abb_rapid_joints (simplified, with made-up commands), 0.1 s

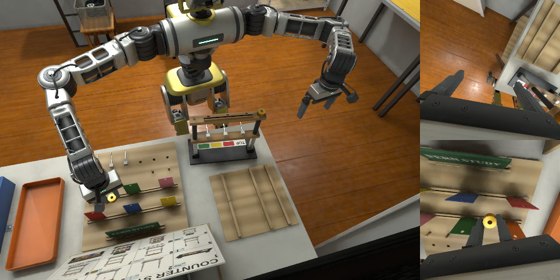R joints 89 75 -104 84 92 -74 0, 424 -482 99, 0 0 -100, 15 -99 0, 27. L joints 90 57 -77 101 -87 103 -136, 444 278 253, 0 0 -100, 0 -100 0, 110. Torso joints 436. Base. Camera 824 -310 898, -51 24 -83, 39 92 3
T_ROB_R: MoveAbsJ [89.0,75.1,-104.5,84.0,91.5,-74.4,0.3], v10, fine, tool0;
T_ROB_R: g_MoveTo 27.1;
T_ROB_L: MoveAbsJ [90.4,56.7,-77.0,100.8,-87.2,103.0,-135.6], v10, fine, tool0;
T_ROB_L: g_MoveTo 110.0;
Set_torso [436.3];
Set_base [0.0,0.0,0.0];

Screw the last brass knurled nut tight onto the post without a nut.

T_ROB_R: MoveAbsJ [92.9,75.4,-101.2,90.1,90.8,-81.8,-13.4], v300, fine, tool0;
T_ROB_R: g_MoveTo 0.0;
